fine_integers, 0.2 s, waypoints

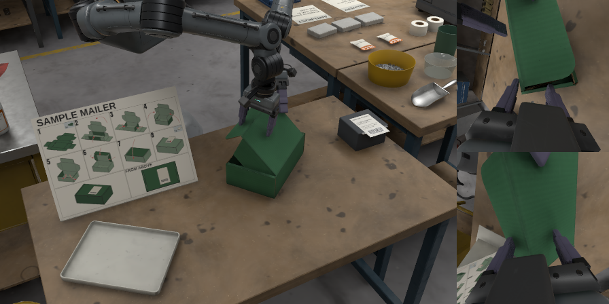R 497 -106 175, -15 -1 -99, 98 8 -15, 80. L 496 39 145, 43 -50 -75, -73 30 -62, 56. Base. Camera 1081 -1152 1002, -43 66 -61, 85 53 -2
49744,-10560,17507,-20514,-22346,1683,8002,49644,3868,14465,-14508,24310,-10573,5628,0,0,0

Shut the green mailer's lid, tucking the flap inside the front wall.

49784,-10619,16820,-21218,-23119,-30,5002,49603,3779,14441,-14518,24317,-10579,5589,2,-11,-3
